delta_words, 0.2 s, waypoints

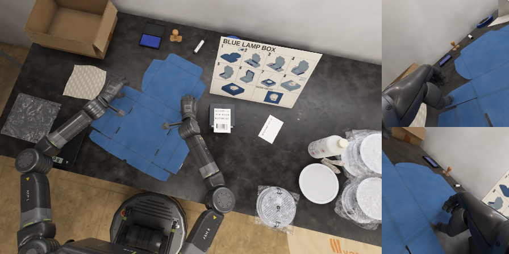R -24 1091 362, -1 96 29, -2 -29 96, 35, tips 15 22 124, 21 72 125, 4 72 125, -12 73 122, -27 74 109. L -316 1057 439, 14 93 34, -35 37 -86, 35, tips 15 -22 124, 21 -72 125, 4 -72 125, -12 -72 122, -28 -75 109. Base. Camera 1113, 0 97 23, 100 0 0

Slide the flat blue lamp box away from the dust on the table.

R right 0 open 1t500500500i500500500m500500500r500500500l500500500 L right 47 away 36 tipaway 2 tipright 1t500500500l500500500 B500500500
